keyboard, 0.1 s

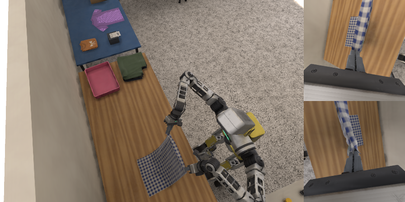R 40 1288 544, -34 81 -47, -80 -52 -31, 2. L 143 1279 293, -57 82 10, 80 52 31, 2. Base. Camera 2393, -5 85 52, 100 5 0

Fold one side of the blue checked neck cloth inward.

R> d13 f11 w5 l2 x2 L> d13 f11 w5 i1 l2 x2
